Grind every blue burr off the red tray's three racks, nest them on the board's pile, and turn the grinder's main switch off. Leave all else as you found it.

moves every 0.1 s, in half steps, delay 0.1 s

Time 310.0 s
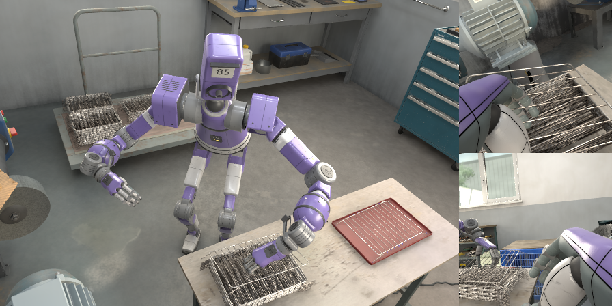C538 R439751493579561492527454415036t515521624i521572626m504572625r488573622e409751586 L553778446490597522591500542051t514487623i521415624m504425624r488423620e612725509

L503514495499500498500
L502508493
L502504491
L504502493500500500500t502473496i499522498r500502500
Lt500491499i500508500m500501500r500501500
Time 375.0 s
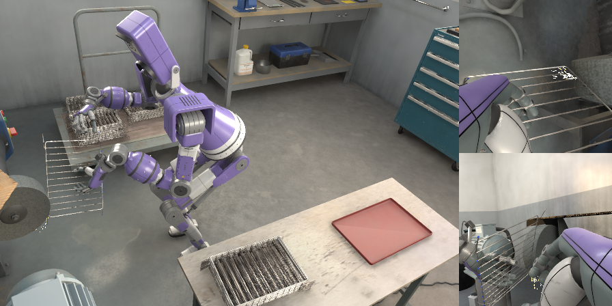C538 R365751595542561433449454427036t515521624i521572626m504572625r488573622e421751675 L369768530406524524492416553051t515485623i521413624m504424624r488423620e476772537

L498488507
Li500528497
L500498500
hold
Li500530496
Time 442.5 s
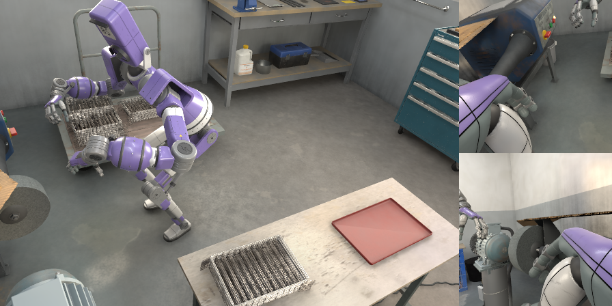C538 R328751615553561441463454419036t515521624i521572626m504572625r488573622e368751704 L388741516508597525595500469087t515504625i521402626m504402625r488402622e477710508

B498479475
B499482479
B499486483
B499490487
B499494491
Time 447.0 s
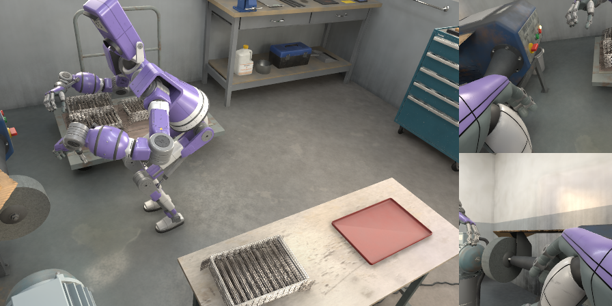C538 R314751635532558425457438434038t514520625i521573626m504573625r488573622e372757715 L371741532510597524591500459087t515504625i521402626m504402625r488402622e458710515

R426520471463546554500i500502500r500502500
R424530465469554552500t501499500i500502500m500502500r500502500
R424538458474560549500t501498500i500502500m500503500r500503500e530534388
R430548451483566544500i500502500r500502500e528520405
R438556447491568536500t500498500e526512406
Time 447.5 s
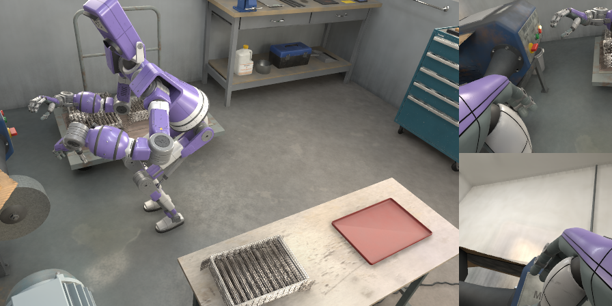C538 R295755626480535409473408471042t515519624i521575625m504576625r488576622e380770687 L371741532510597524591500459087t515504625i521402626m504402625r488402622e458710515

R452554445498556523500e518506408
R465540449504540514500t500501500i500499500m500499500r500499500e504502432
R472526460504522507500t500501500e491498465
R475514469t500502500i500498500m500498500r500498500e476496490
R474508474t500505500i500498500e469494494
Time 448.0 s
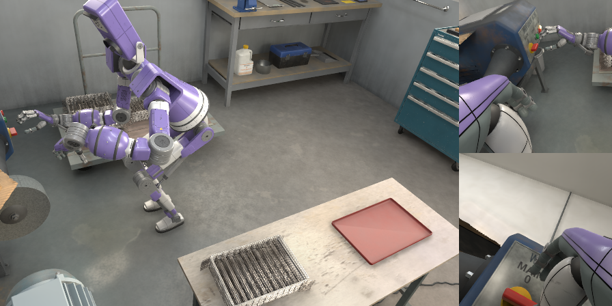C538 R280767614434521428486402485045t515517624i521576625m504577625r487577622e383771668 L371741532510597524591500459087t515504625i521402626m504402625r488402622e458710515

R477508475t500502500m500498500r500498500
R477508475t500505500i500497500m500498500
R480506479t500499500i500499500m500499500
R486504487
Ri500501500
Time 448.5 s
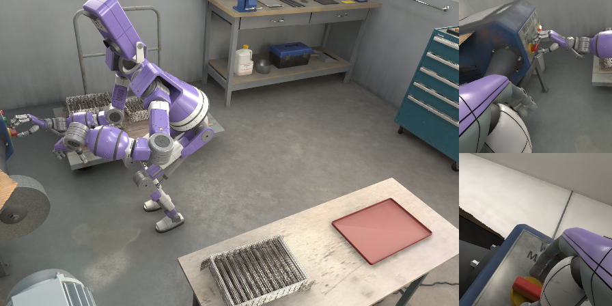C538 R273769607433521428486402485037t515522624i521573625m504574625r488575622e375769664 L371741532510597524591500459087t515504625i521402626m504402625r488402622e458710515

hold
hold
R500500500
hold
hold
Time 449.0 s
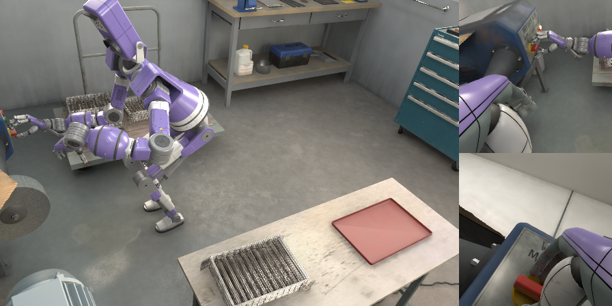C538 R273769606433521429486402485039t515520624i521574625m504574625r488575622e375769664 L371741532510597524591500459087t515504625i521402626m504402625r488402622e458710515

Rm501500500
hold
hold
hold
hold
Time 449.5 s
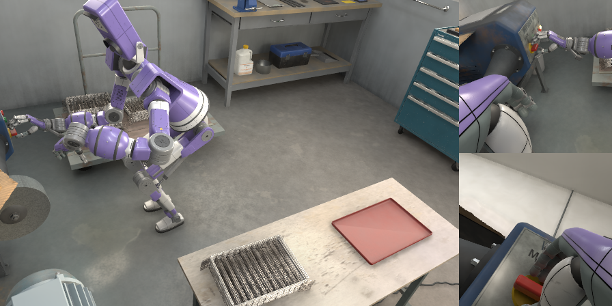C538 R273769606433521429486402485039t515520624i521574625m505574625r488575622e375769664 L371741532510597524591500459087t515504625i521402626m504402625r488402622e458710515

Rm499500500r500499500
Rt500505500i500495500m499495500r500495500
Rr500495500
Ri500495500m500495500r500495500
Rt500504500i500495500m500495500r500495500
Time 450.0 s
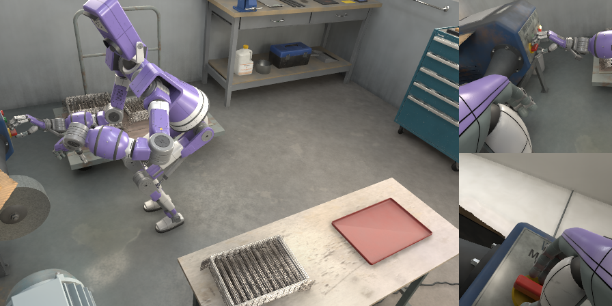C538 R273769606433521429486402485032t515523624i521570625m504570625r488571622e375769664 L371741532510597524591500459087t515504625i521402626m504402625r488402622e458710515

Ri500495500m500495500r500495500
Rt500504500i500495500m500495500r500495500
Rt500504500i500495500m500495500r500495500
Rt500504500i500495500m500495500r500495500
Rt500504500i500497500m500499500r500495500
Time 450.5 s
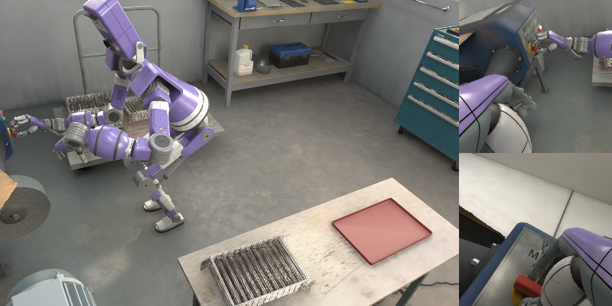C538 R273769606433521429486402485020t515528624i521563625m504563625r488563622e375769664 L371741532510597524591500459087t515504625i521402626m504402625r488402622e458710515

Rt499504500i500501500m500501500r500494500
Rt499504500r500500499
Rt500505500r500500499
Rt500505500
Rt500501500i500498500m500499500
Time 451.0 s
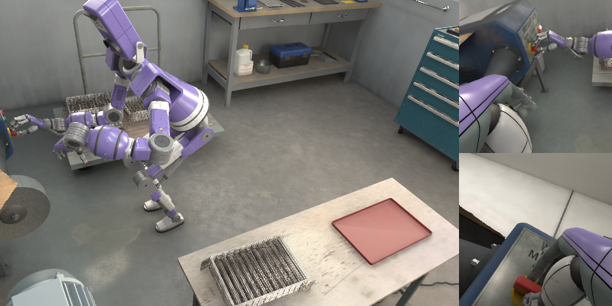C538 R273769606433521429486402485014t515534625i521563626m504563626r487561622e375769664 L371741532510597524591500459087t515504625i521402626m504402625r488402622e458710515

Rt501515494i500490497m501494498r501497499
Rt503529487i499482494m501490496r501495498
Rt505536481i499478491m501488495r501493497
Rm500489495
R500500500512500507500t505536481i498479491m500488495r500494498
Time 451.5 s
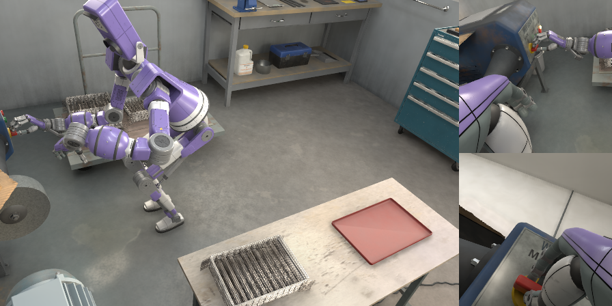C538 R272769606433521429486402485009t515537624i522560625m505561625r488560621e375769664 L371741532510597524591500459087t515504625i521402626m504402625r488402622e458710515

R501500498531500523500r500495498
R501500498544500533500
R501500498549500536500
R503502497551500536500t502536481i499477490m501491496r500499500e489500542
R503502497551500536500
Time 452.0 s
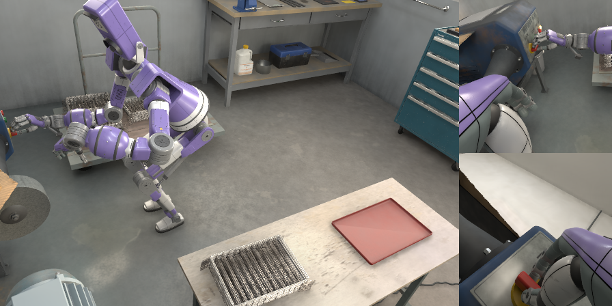C538 R272769606428525435506409460008t519537624i520562626m504558624r488556619e373769668 L371741532510597524591500459087t515504625i521402626m504402625r488402622e458710515

R503504497551500536500t499535481i502475490m500493497
R501504498551500536500
R503506495551500536500t495535481i503475490m500496498r500499500
R506512492553500535500t489535481m501498499
R507512494555500535500e485490550
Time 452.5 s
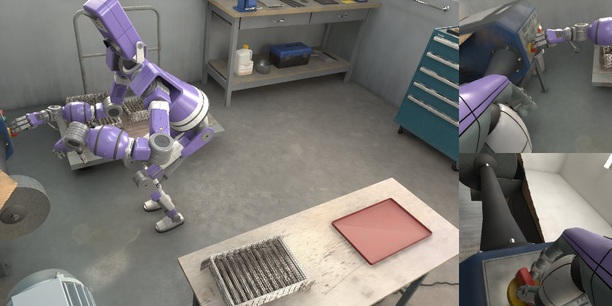C538 R272768607419524446531440426006t526537624i521564626m504552622r488555620e370768678 L371741532510597524591500459087t515504625i521402626m504402625r488402622e458710515

R503512495555500535500e479486553
R503512497555500535500t487535480r500499500
R503514497555500535500
R501514498555502535500t485535480i502474489
R501514498555502535500
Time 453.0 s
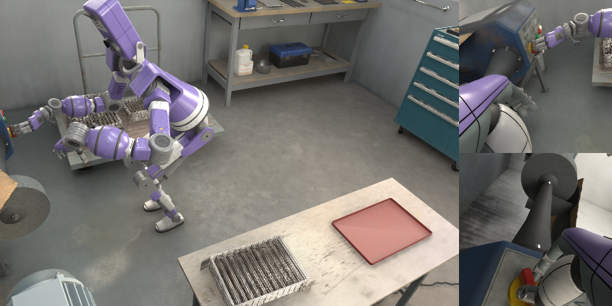C538 R273768606412518456543489410006t526538624i518564626m505553622r488554620e365765688 L371741532510597524591500459087t515504625i521402626m504402625r488402622e458710515

R500512500553502535500e493496504
R500512500555502535500i505473489m500498499r500499500e502502491
R500512500556504537500e506506484
R499512502556504537500i504472488e507508481
R499510502556504537500
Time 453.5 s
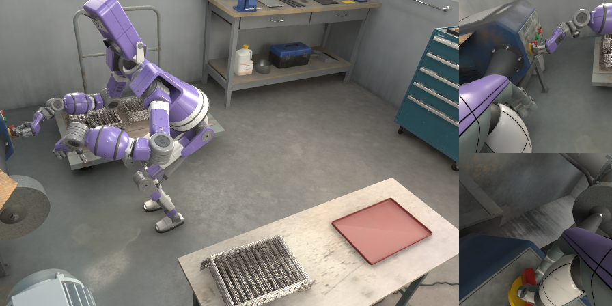C538 R273769606408506461537541417004t526538624i515563625m504552622r488553620e363763691 L371741532510597524591500459087t515504625i521402626m504402625r488402622e458710515

R499510502556504537500
R497512505543506528500t485535480i501475489r500499500
hold
hold
Ri499475490r500499500
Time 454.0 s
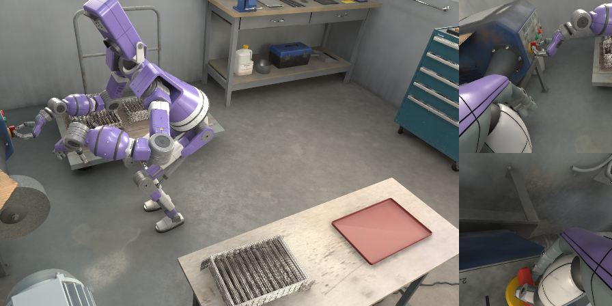C538 R273768605408495461522574436005t528537624i521564626m504551621r488552620e363764688 L371741532510597524591500459087t515504625i521402626m504402625r488402622e458710515

hold
hold
Rt486534481i504472488m501495497
R499504502504504501500
hold
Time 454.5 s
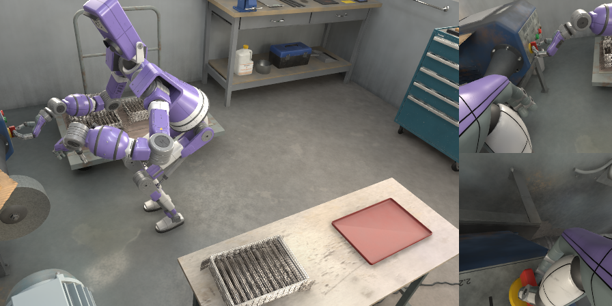C538 R273769606408495462522575437006t524538624i516563625m504554622r488551620e363764688 L371741532510597524591500459087t515504625i521402626m504402625r488402622e458710515

R497506505i503473489
hold
R500500500500500500500
hold
hold
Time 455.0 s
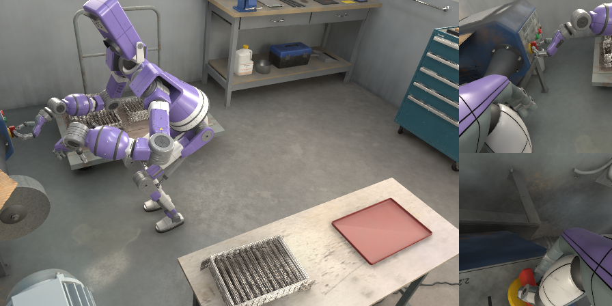C538 R273769606408496461523574437006t525538624i517563625m505553622r488551620e363764689 L371741532510597524591500459087t515504625i521402626m504402625r488402622e458710515

hold
hold
R500500500500500500500
hold
hold
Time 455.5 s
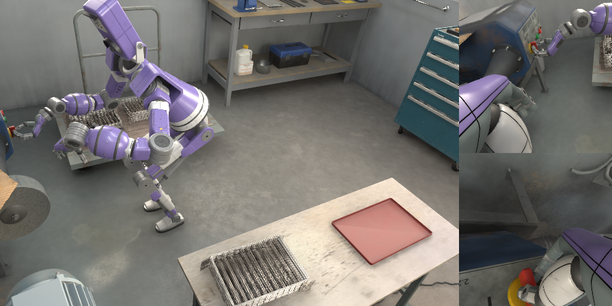C538 R273769606409496460525573437006t525538624i517563625m505553622r488551620e362763690 L371741532510597524591500459087t515504625i521402626m504402625r488402622e458710515

Ri502474489m500494497
R500500500495508495500t492524489i503482494m500496498
R499504502465510470500t495506499i499495499m500501501
R497508505433508444500t496500500i497500500m500504502e508502506
R497506505415504432500t498500500i498502500m500503501r500502500e504498514
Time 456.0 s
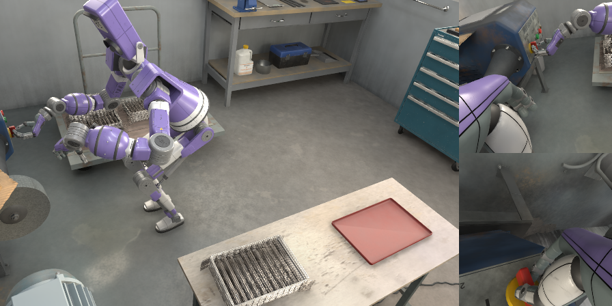C538 R273769605408500461529564429006t526536624i520563625m505552621r488551620e362763690 L371741532510597524591500459087t515504625i521402626m504402625r488402622e458710515

R502502506419504437500t501503499i499501500m500499500r500501500e514506505
R520496513448504460500t501503499i499501500m500500499r500501500
R544492523479502485500t502501499i499504500m500501499r500502500
R572486534t498493498i500509500m500510500r500509500
R588482542t494496500i501503500m500507502e576504552
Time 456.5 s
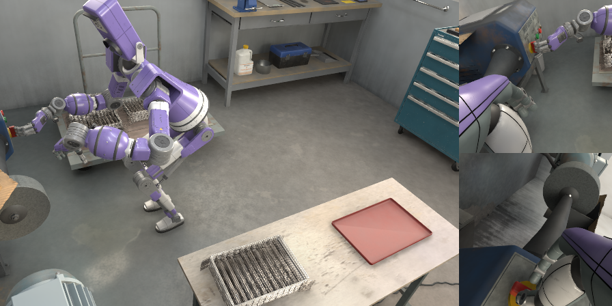C538 R276769607410517459542505409013t524532625i518564625m505556623r487555621e367765694 L371741532510597524591500459087t515504625i521402626m504402625r488402622e458711515

R593482543t493492500i501506500m500510502r500511501e584502550
R585484539t495496501i501504500r500508501e579496545
R569486531t497491500i502509500m500511501r500511501e564492538
R548490522t498487500i502512500m500513501r500513500e544492525
R524496512t498485500i502514500m500515501r500513500
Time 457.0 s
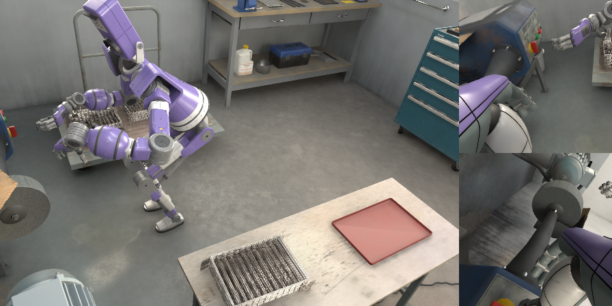C538 R297765617410517459542504409032t517525625i519574626m504569625r487569622e386764706 L371741532510597524591500459087t515504625i521402626m504402625r488402622e458710515

Rt499489500i501509500r500511500
R500500500i500502500r500506500
Ri500498500
hold
hold
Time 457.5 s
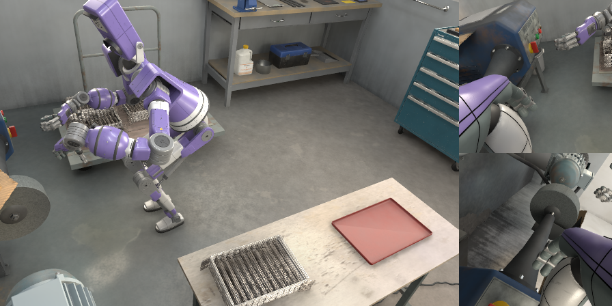C538 R302764619410517459542504409063t515508625i521587626m504586626r487586622e389764708 L371741532510597524591500459087t515504625i521402626m504402625r488402622e458710515

hold
hold
hold
hold
hold
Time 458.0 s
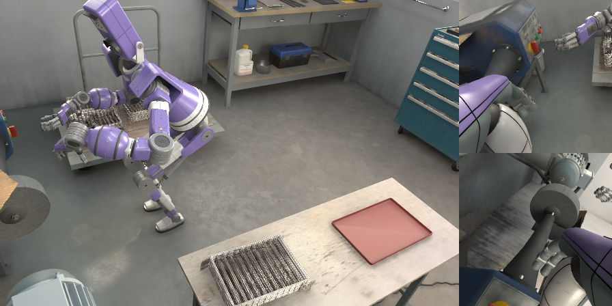C538 R302764619410517459542504409063t515508625i521586626m504586626r487586622e389764708 L371741532510597524591500459087t515504625i521402626m504402625r488402622e458710515

hold
hold
hold
hold
hold
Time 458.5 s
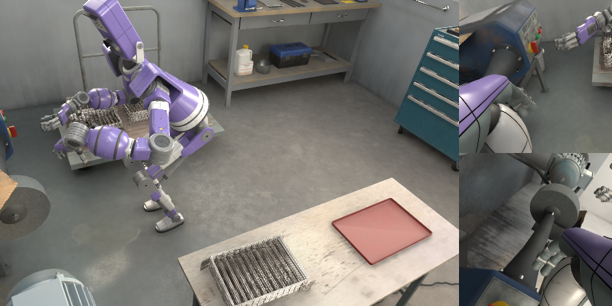C538 R302764619410517459542504409063t515508625i521586626m504586626r487586622e389764708 L371741532510597524591500459087t515504625i521402626m504402625r488402622e458710515

hold
hold
hold
hold
hold
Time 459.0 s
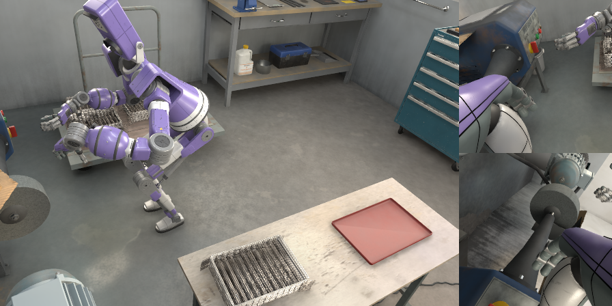C538 R302764619410517459542504409063t515508625i521586626m504586626r487586622e389764708 L371741532510597524591500459087t515504625i521402626m504402625r488402622e458710515

hold
hold
hold
hold
hold
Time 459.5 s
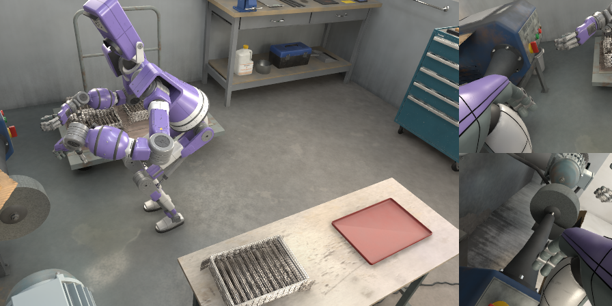C538 R302764619410517459542504409063t515508625i521586626m504586626r487586622e389764708 L371741532510597524591500459087t515504625i521402626m504402625r488402622e458710515

hold
hold
hold
hold
hold
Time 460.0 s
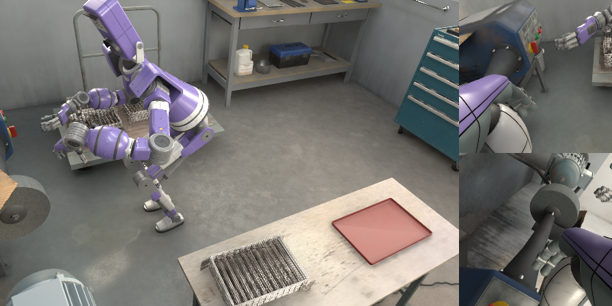C538 R302764619410517459542504409063t515508625i521586626m504586626r487586622e389764708 L371741532510597524591500459087t515504625i521402626m504402625r488402622e458710515

hold
hold
hold
hold
hold
